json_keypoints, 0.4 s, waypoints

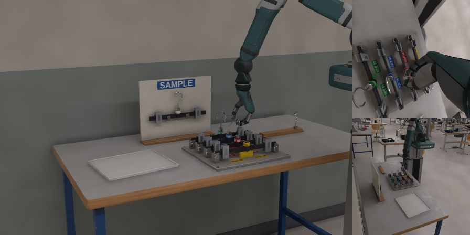R 349 -390 158, 30 -52 -80, -40 69 -60, 17, tips 15 31 125, 21 63 126, 4 64 126. Base. Camera 1334 1128 593, -41 -88 -23, -91 42 -1
{"arm": {"points": [312.9, -327.9, 253.5, 356.4, -403.4, 169.0, 341.5, -377.5, 146.4], "thumb": [15.4, 30.8, 124.7], "index": [21.0, 63.0, 125.8], "middle": [4.2, 63.6, 125.8]}, "base": [0.0, 0.0, 0.000]}

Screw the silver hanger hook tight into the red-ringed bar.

{"arm": {"points": [313.6, -329.2, 250.4, 354.1, -398.7, 160.8, 345.9, -384.6, 148.4], "thumb": [15.5, 38.7, 124.3], "index": [21.0, 52.4, 125.4], "middle": [4.2, 53.8, 125.4]}, "base": [-0.8, 0.0, -0.001]}
